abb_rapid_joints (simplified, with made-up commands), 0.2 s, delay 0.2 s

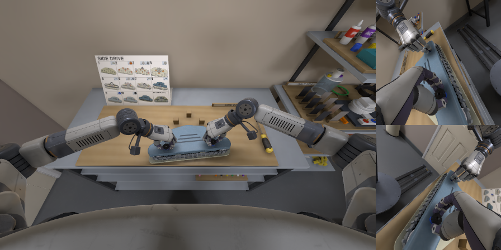R joints 52 48 -72 105 93 -63 -55, 432 -120 105, 0 -1 -100, -18 98 -1, 21, tips 13 28 124, 24 63 126, 6 64 125, -10 40 63, -21 39 57. L joints 47 51 -71 118 72 -53 -22, 408 99 105, 0 1 -100, -18 98 1, 20, tips 18 -28 124, 24 -62 125, 6 -64 125, -10 -40 63, -21 -39 57. Torso joints 753. Base. Head 0 54. Camera 122 0 674, 58 0 -81, 0 -100 0
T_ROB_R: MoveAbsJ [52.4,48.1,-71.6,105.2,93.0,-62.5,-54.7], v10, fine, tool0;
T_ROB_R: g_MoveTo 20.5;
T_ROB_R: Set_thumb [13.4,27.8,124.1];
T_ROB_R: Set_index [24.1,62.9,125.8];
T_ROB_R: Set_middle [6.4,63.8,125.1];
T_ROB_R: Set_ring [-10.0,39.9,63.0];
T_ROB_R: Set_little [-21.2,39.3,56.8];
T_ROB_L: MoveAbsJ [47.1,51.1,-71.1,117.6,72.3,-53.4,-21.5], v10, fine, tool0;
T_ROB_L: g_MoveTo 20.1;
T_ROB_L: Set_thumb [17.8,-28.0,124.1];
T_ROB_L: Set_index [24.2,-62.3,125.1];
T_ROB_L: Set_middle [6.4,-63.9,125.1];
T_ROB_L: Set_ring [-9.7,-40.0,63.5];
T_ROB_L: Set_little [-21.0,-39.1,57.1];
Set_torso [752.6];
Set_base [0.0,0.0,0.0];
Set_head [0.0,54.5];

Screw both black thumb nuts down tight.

T_ROB_R: MoveAbsJ [32.1,50.1,-55.4,121.6,50.3,-58.4,6.5], v500, fine, tool0;
T_ROB_R: g_MoveTo 5.3;
T_ROB_R: Set_thumb [16.5,46.5,119.4];
T_ROB_R: Set_index [22.8,52.0,122.8];
T_ROB_R: Set_middle [5.5,53.9,121.5];
T_ROB_R: Set_ring [-9.9,39.9,59.1];
T_ROB_R: Set_little [-20.8,39.5,54.1];
T_ROB_L: MoveAbsJ [56.6,40.7,-75.6,100.3,100.0,-75.2,-76.0], v400, fine, tool0;
T_ROB_L: g_MoveTo 4.9;
T_ROB_L: Set_thumb [16.9,-44.4,119.1];
T_ROB_L: Set_index [22.9,-54.3,122.4];
T_ROB_L: Set_middle [6.2,-54.9,122.2];
T_ROB_L: Set_ring [-9.7,-40.0,58.7];
T_ROB_L: Set_little [-20.9,-39.9,53.5];
Set_torso [753.8];
Set_base [0.0,-0.1,0.0];
Set_head [-0.2,54.4];
